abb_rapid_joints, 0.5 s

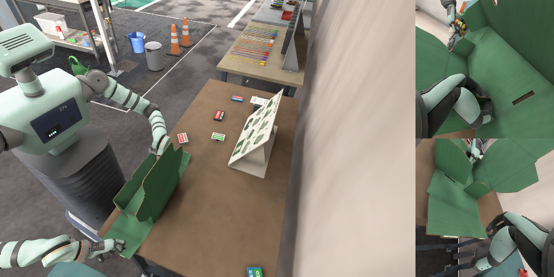R joints 51 66 -54 95 88 -35 -15, 568 -242 835, 28 1 -96, 56 81 17, 26, tips 13 13 91, 13 65 91, 5 37 62. L joints 43 36 -35 97 73 -79 -3, 530 120 800, 18 15 -97, -40 91 7, 0, tips 14 -26 90, 17 -39 89, 5 -37 54. Torso joints 218. Base. Camera 942 -302 1695, -31 62 -72, 88 48 4
T_ROB_R: MoveAbsJ [50.5,66.4,-53.9,95.5,88.3,-35.1,-14.9], vmax, fine, tool0;
T_ROB_R: g_MoveTo 25.8;
T_ROB_R: Set_thumb [12.9,12.8,91.0];
T_ROB_R: Set_index [13.3,65.4,91.3];
T_ROB_R: Set_middle [5.4,37.0,62.0];
T_ROB_L: MoveAbsJ [43.0,36.0,-35.0,96.9,72.9,-79.1,-2.9], vmax, fine, tool0;
T_ROB_L: g_MoveTo 0.0;
T_ROB_L: Set_thumb [14.2,-26.2,89.7];
T_ROB_L: Set_index [17.0,-38.5,88.6];
T_ROB_L: Set_middle [5.4,-37.4,53.7];
Set_torso [218.2];
Set_base [0.0,0.0,0.0];

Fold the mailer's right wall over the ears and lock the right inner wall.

T_ROB_R: MoveAbsJ [49.5,65.0,-54.4,96.2,74.9,-34.9,-2.7], vmax, fine, tool0;
T_ROB_R: g_MoveTo 26.3;
T_ROB_R: Set_thumb [12.8,12.9,91.0];
T_ROB_R: Set_index [12.8,65.8,92.0];
T_ROB_R: Set_middle [5.4,37.1,62.0];
T_ROB_L: MoveAbsJ [42.4,35.3,-35.3,95.4,71.9,-77.5,-4.7], vmax, fine, tool0;
T_ROB_L: Set_thumb [17.2,-43.4,80.5];
T_ROB_L: Set_index [20.3,-23.7,77.4];
T_ROB_L: Set_middle [5.5,-37.2,53.1];
Set_torso [217.3];
Set_base [0.1,-0.2,0.0];
